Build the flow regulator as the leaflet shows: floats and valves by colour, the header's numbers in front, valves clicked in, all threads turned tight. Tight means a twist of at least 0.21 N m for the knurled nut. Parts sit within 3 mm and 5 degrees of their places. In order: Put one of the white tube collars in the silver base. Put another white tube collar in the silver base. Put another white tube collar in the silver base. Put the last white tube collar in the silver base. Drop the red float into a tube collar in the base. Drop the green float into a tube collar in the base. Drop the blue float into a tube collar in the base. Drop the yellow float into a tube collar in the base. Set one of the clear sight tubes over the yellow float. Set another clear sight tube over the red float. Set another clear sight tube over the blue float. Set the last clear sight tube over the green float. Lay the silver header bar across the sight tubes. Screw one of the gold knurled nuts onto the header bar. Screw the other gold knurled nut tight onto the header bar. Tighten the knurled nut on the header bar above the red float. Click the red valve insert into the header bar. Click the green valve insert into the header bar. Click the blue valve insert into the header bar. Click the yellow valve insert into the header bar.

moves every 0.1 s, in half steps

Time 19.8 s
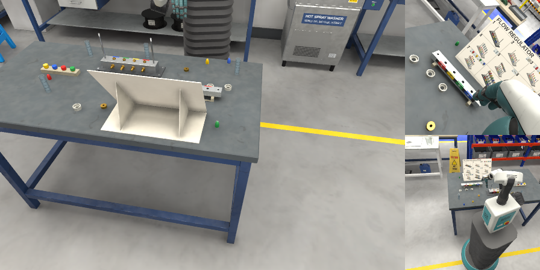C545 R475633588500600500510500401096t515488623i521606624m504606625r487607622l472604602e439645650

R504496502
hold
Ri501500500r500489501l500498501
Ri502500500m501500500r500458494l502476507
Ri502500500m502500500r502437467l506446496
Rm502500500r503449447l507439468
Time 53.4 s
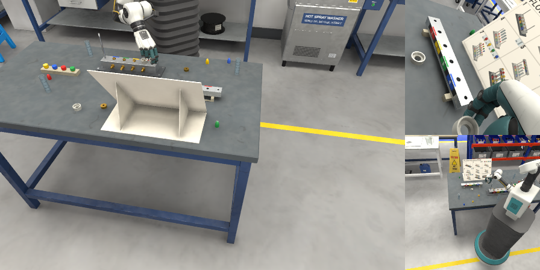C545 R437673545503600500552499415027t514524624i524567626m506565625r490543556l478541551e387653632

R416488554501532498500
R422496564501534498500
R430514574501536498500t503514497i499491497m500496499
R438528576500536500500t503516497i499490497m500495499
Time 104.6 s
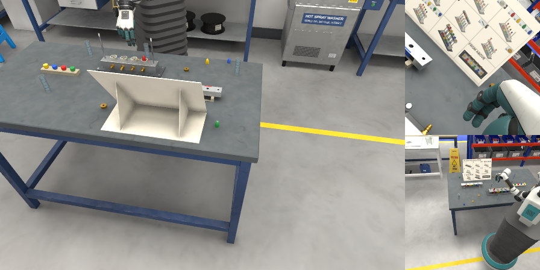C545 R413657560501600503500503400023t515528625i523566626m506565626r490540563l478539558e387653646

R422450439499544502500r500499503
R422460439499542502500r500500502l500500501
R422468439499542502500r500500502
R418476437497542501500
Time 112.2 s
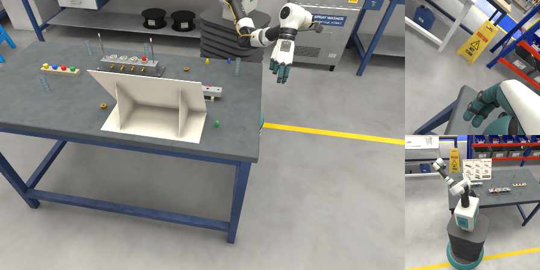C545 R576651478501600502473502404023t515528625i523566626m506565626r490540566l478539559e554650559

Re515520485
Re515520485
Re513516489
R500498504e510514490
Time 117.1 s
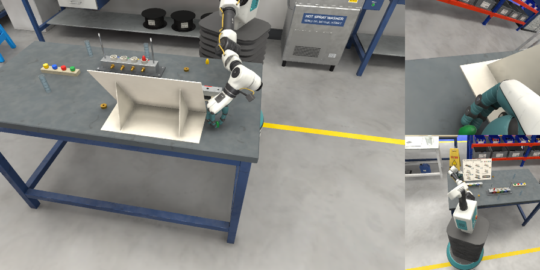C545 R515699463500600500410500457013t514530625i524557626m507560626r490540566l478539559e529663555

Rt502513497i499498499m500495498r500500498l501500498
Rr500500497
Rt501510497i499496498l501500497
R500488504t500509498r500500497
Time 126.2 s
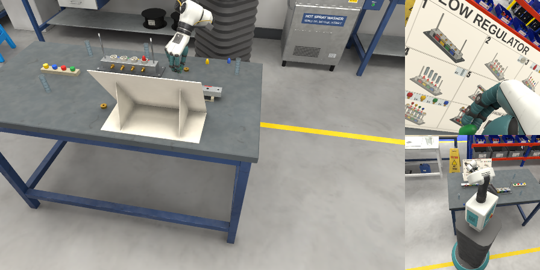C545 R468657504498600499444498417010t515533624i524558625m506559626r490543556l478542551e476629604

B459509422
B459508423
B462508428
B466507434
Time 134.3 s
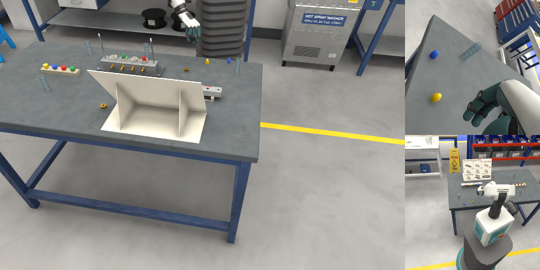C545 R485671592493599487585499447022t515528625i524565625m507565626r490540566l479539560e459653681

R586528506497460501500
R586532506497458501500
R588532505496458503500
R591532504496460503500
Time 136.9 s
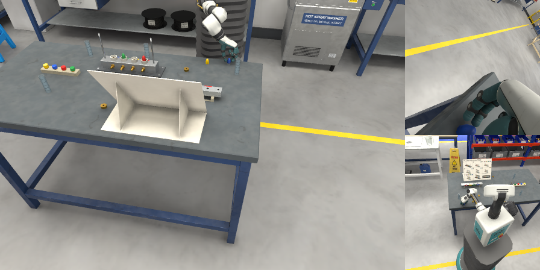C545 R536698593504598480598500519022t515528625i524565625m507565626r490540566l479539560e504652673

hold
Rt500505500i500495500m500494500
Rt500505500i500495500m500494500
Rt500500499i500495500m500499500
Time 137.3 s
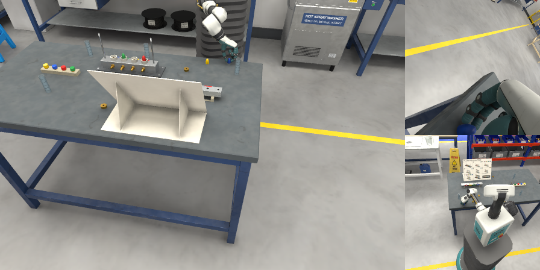C545 R536698593504598480598500519013t515532625i524560626m506559626r490540566l479539560e504652673

Rt500505498i499498499m500498498l500500499
Rt501510497i499498499m500497498r500500498l500500498
Rt501512497m500496498r500500497l500500497
R502492501t501509498i499497499
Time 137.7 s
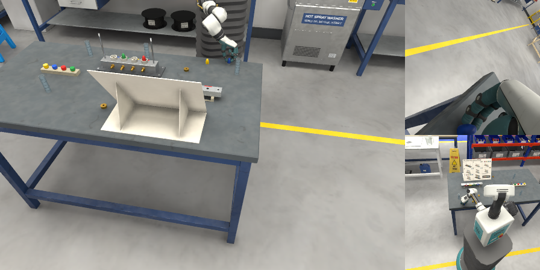C545 R536698593504598480598500519011t515533624i524560626m506559625r490540565l479540558e504652673

R502486501t501507498r500500497l501500498
R504474502i499496498r500500497l501501498
R503462504t501508498l501500498
R503462504r500500497l500500498
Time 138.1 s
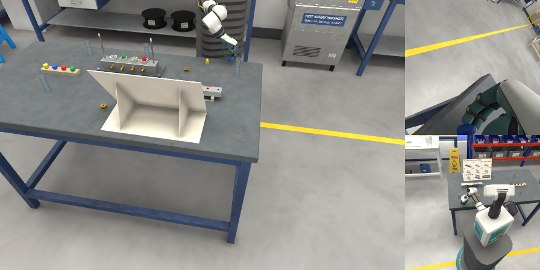C545 R536696593504598480598500519011t515533624i524560625m506559625r491540561l479540556e504651672

Ri499496499l500500498
Rr499500497l500500498
Ri499495499l500501498
Rt501509497m500495498r500501498
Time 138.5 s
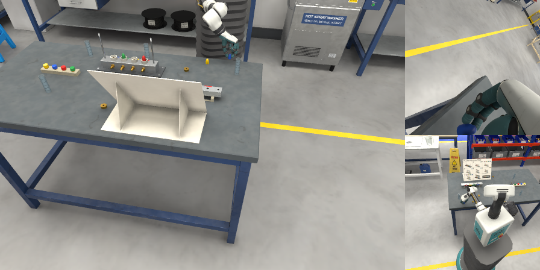C545 R536692593504598480598500519011t515533624i524560625m506559625r490540558l479540553e505651672

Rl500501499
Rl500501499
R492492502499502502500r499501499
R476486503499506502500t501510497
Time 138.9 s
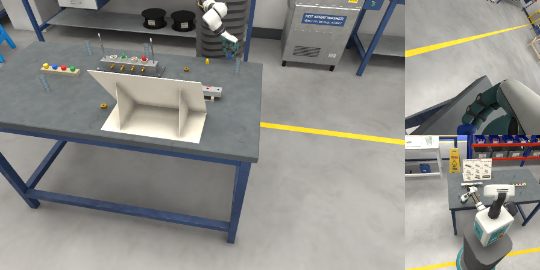C545 R535692593504598480598500518011t515533624i524560626m507559625r490541557l478542551e505651672

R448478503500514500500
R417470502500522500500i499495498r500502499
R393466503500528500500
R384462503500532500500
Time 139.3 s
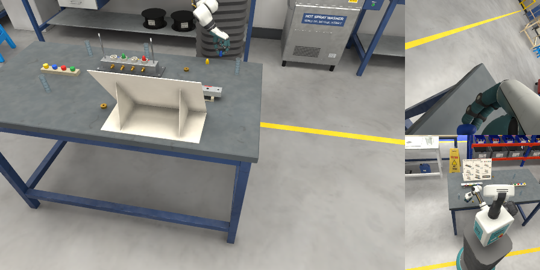C545 R521687593501598479600500505007t516536623i523558625m507557625r490543556l478542551e493655675

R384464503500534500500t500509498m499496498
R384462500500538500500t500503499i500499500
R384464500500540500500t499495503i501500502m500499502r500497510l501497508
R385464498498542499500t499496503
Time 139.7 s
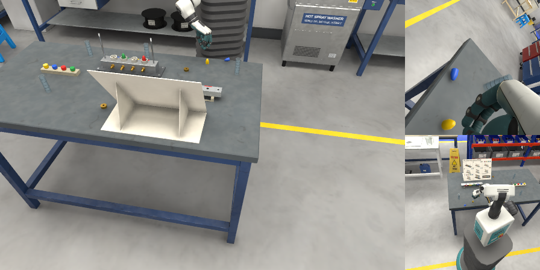C545 R497680593496598480598500480000t516543622i523555625m506554624r490542558l478541553e471656679

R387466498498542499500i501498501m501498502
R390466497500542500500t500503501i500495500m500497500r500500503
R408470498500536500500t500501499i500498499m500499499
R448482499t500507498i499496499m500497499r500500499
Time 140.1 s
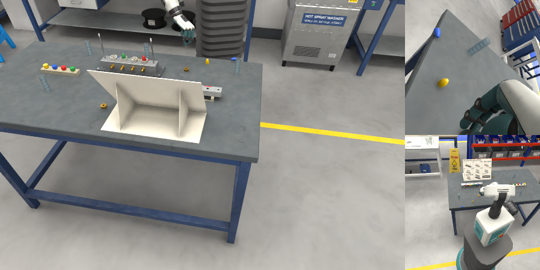C545 R475674592491598482589500454000t515541625i524552626m506552625r490540566l479539559e449650685

R484492500t501511496i499495498m500494498r500500497l500500498
Rt501512496i499494498m499494497l501500497
Rt500503499i500498499m499498499r500500497
Ri499499500
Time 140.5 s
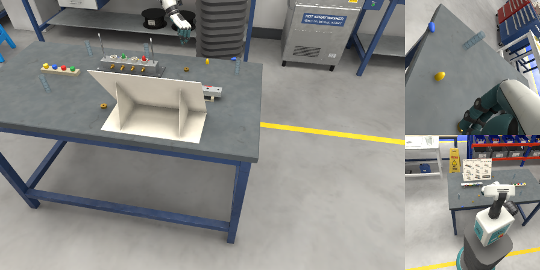C545 R473674592490598482587499451000t515543624i524551625m506550625r490540563l479539557e446649685

Rt500495501i501508502m500497498
Rt500481503i501523504m499488482
Rt498462503i497540502m499487464r500500502l500500501
Rt498461501i494540499m500496457l500500502
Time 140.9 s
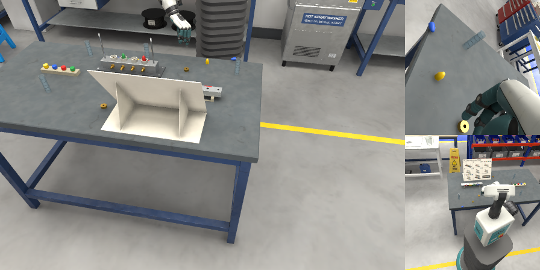C545 R473674592490598482587500451008t515532626i525566628m505542614r490540562l479539556e446649685

Rt500464496i494529496r500501503l500500503
Ri494517495m501504487r500500502l500500502
Ri496508497m501502497r500500502
Rt501495499m501502497l500500501
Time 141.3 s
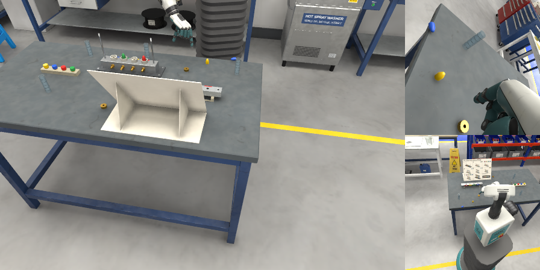C545 R473674592490598482587500451068t515490623i516603625m506542577r490540565l479539559e446649685

hold
hold
R523500504506506497500t500507502i499493501
R546504507511512492500t500514502i499488501
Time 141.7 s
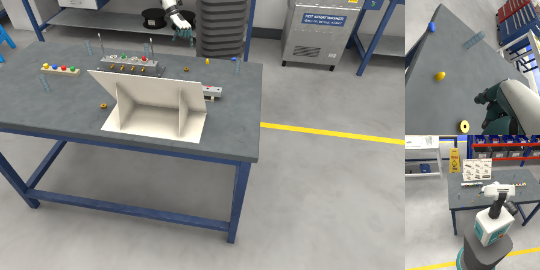C545 R473674592490598482587500451070t515488623i516603625m507544574r490540566l479539560e447650685

R568502510518518487500t500514501
R574498511524522486500t500510500i500495499
R573492513527524480500i500494499
R565490515528524479500t500504498i500491499
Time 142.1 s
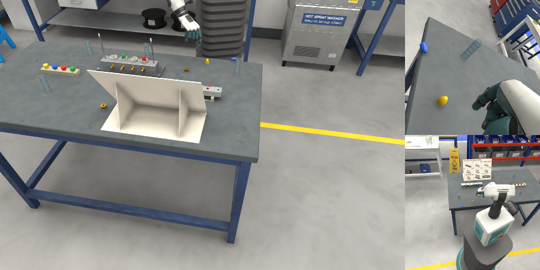C545 R488674595500600498579499439048t515504625i515589626m507544574r490540566l479539560e461654682

R560496512526524478500t500509500i500490500
R563506509526526478500t500511500i500488500
R565514506524526477500t500511500i500488500
R566518504522524476500t500510500i500494500
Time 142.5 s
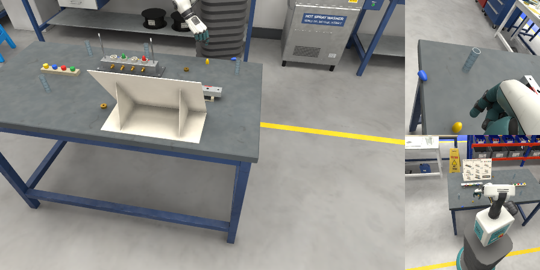C545 R500675597517598515567500426030t515514625i515574626m507544574r490540566l479539560e470656681

R564522503521524475500t500509500i500495500
R564526503520524472500t500500499i501495499
R566528504518526471500t500504499i501490498m500500497r500500498l500501498
R567530502518526471500t500501500i500498500m499500500r499500500l500501500
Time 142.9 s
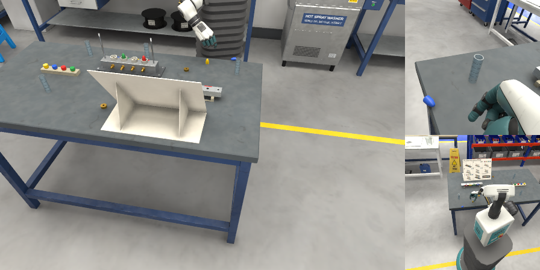C545 R512680597534591523556500417021t515520624i515569625m507544574r490540566l479539560e477658683

R571534504516524470500t500506500i500497500m500500499r500500499l500500499
R573536504515524469500t500502500i499505501m500500502r500500501l500500501
R578538504512524470500t500501500
R579540505511524472500
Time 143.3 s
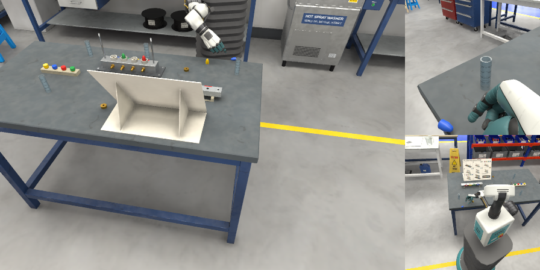C545 R529687598559577525539500408017t515524624i515569625m506543574r490540566l478539559e485661687

R566536504508518477500
R548526504506512485500
R526514503502506492500
R511504501
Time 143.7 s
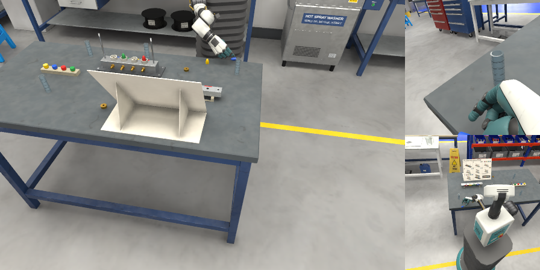C545 R540693598570568522530500405018t515524624i515570625m506544575r490540566l478539560e492661690

hold
hold
hold
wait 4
R505504498
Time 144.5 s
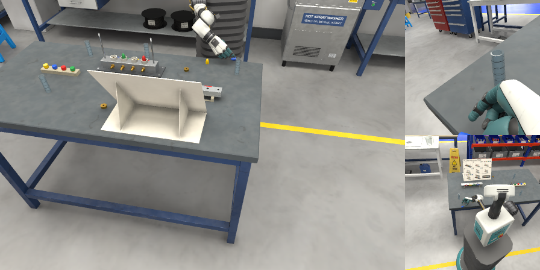C545 R540693598570568522530500405018t515524624i515570625m506544575r490540566l478539560e492661690

R508512498
R512518500
R511522504
R513522505
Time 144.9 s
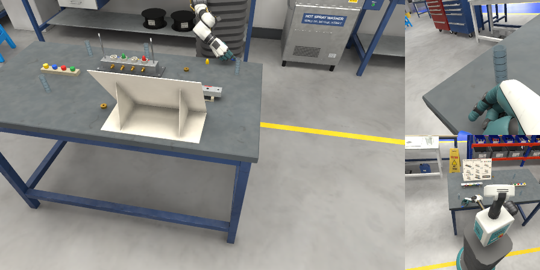C545 R541697597570568522530500405018t515524624i515570625m506544575r490540566l478539560e493661690

R511520506
R509514505
R505508503
R504504502
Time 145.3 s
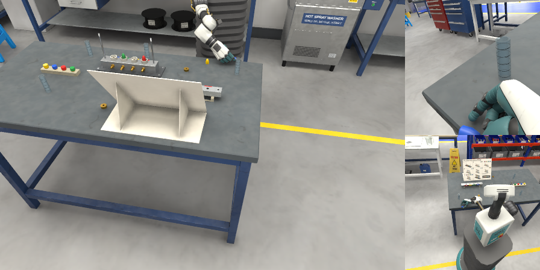C545 R543700598570568522530500405018t515524624i515570625m506544575r490540566l478539560e494661690

hold
hold
hold
Rt500504500i500495500
hold
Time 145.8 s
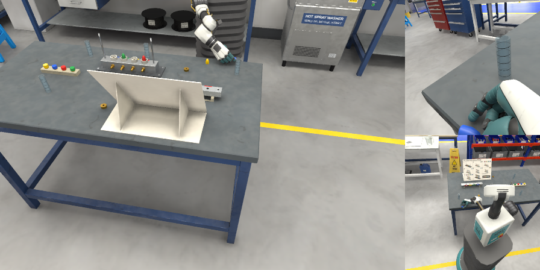C545 R543701598570568522530500405015t515526624i515568626m506544575r490540566l478539560e494661690

Rt500504500i500495500
Rt499504500i500495500
Rt500503500i501495500
Rt500504500i501494500
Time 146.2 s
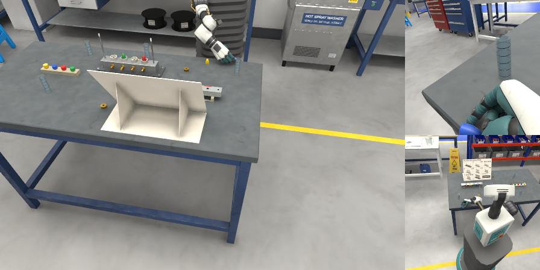C545 R543701598570568522530500405008t515530624i516562626m506544575r490540566l478539560e494661690

Rt500504500i500494500
Rt500501500i500497499
Rt501507498i501492497m500500498r500500498l501500499
Rt501512496i502488495m500500497r500500497l501500497
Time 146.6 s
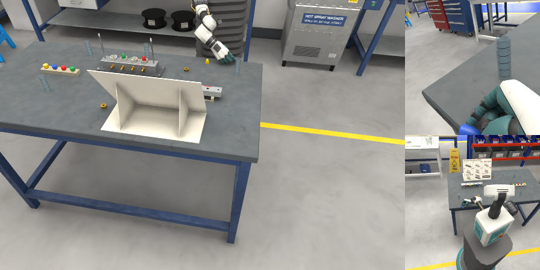C545 R543701598570568522530500405006t515530624i516559625m506544574r490540565l479539559e494661690

R502494501t501515495i502487495
R501488498t501515495i502486495m500500497r500500497l501500497
R498478492m500500497r500500497l500500498
R492470482m500500497l500500498
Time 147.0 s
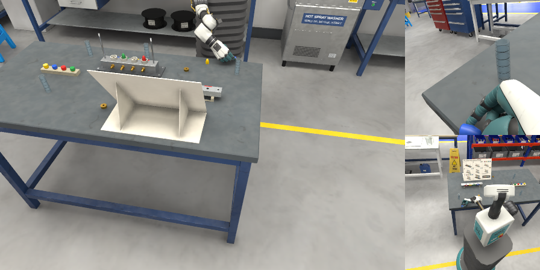C545 R542699597570568522530500405005t515532624i516559625m507544570r490540561l479540555e494661689

R492470482m500500497r500500497l500500498
R497482489500498500500
R501492498t502514496m500500497r500501497l500501498
hold
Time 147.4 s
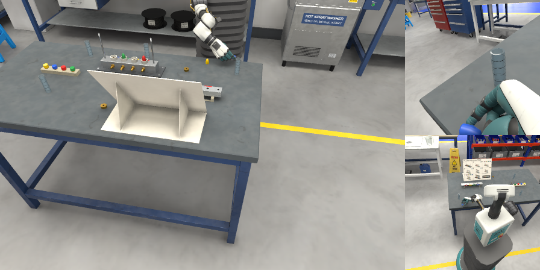C545 R541696595570568523531500405005t515532624i516559625m507544567r490541558l479540553e493660687

Rm500500497r500501498l500501498
R500496500
R488490493500500504500m500500497r499501499l500501499
R473482483498498512500
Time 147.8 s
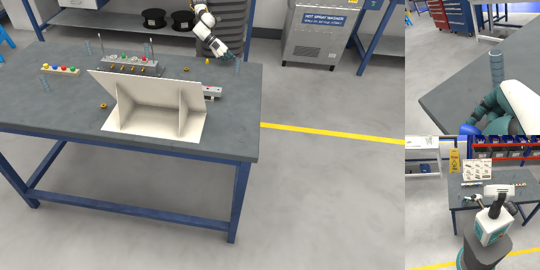C545 R540695594568569522531500405005t515531624i516559625m507544564r490541557l478541552e493660686

R447472469493498521500
R428466456491496529500m500501499r500501499
R418462450490494535500
R418462450488494539500
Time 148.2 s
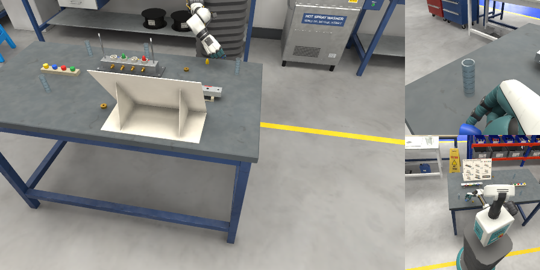C545 R525689585552583520534501406006t515531624i516559625m507545562r490542556l478542551e488657679

R423464453487496541500
R427464458487496541500
R433464461487496541500
R434466462487496541500
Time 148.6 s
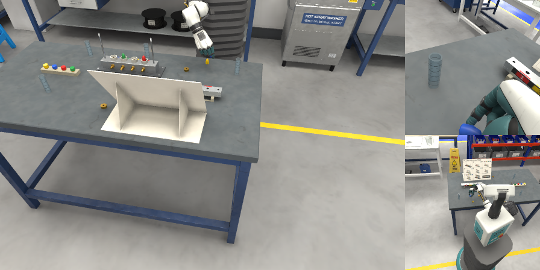C545 R511684577531594514536502407006t515531624i516559625m507545562r490542556l478542551e486653671

R435468465488496539500
R435468465488496539500
R434470466487498541500
R436472467487498541500
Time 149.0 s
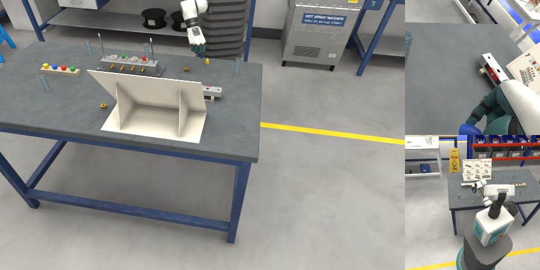C545 R495679568501600505537504407006t515531624i516559625m507545562r490542556l478542551e485649665

R436476467485498540500
R434478466485498540500
R433490468485498540500
R431502467485498540500
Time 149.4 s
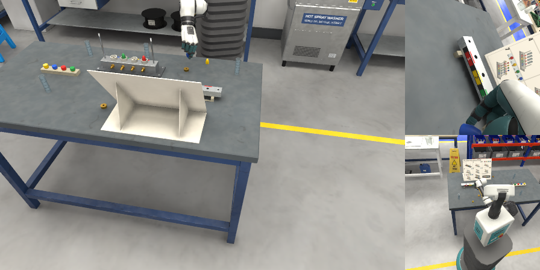C545 R480676561475597496537505407006t515531624i516559625m507545562r490542556l478542551e485646662

R432524470485498540500
R436544472485498540500
R445570475486500538500
R456584480485500535500
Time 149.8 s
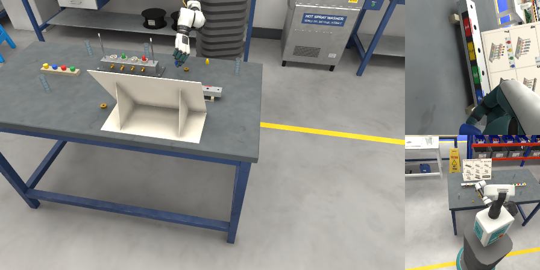C545 R468684555453588488536507407006t515531624i516559625m507545562r490542556l478542551e485646661

R474582488487500527500
R490564497491500520500
R502536501
hold
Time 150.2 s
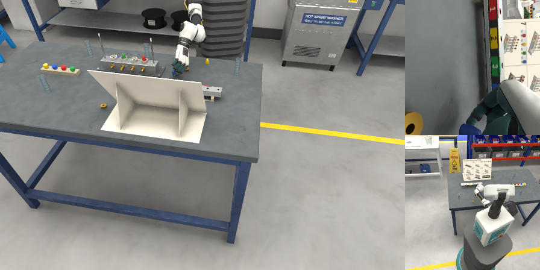C545 R464697553441579484535507407006t515531624i516559625m507545562r490542556l478542551e487646661

R501498503
hold
hold
hold
R503498504496500503500
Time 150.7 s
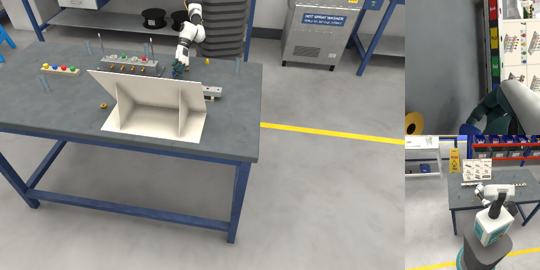C545 R464697553441579483535506407006t515531624i516559625m507545562r490542556l478542551e487646661

R503500504494498503500
R504502505494498503500
R503500504495500502500
R503504504
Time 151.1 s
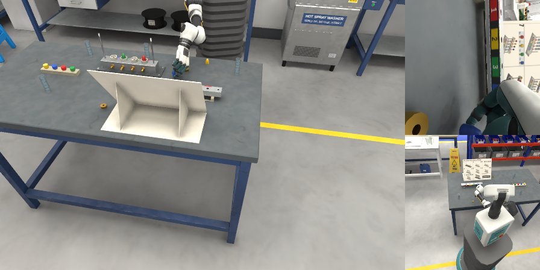C545 R464698553440577480536504407006t515531624i516559625m507545562r490542556l478542551e487647663

R501508503
R502510501
R501506503
R501502503
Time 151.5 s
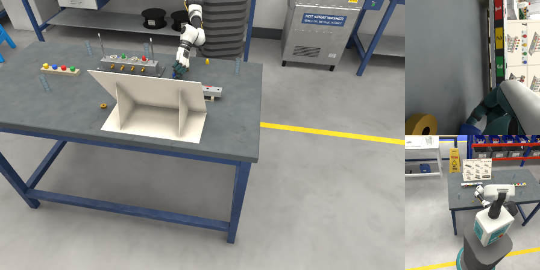C545 R464700553440577480535503406006t515531624i516559625m507545562r490542556l478542551e487647663

hold
R501498503
hold
hold
